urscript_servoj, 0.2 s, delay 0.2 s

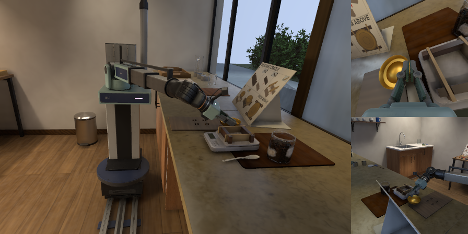R joints -25 91 169 179 -125 67 -57, 793 532 55, 4 85 -52, 95 -20 -25, 2. Torso joints 563. Base. Camera 1541 178 352, -93 15 -34, 14 99 5
servoj([-0.4314, 1.5958, 0.169, 0.179, -2.1821, 1.1774, -0.9897])
rq_move(249)
set_torso([0.563])
set_base([0.000, 0.000, 0.0000])

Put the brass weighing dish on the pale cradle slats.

servoj([-0.4313, 1.6439, 0.170, 0.180, -2.1970, 1.2058, -0.9470])
rq_move(255)
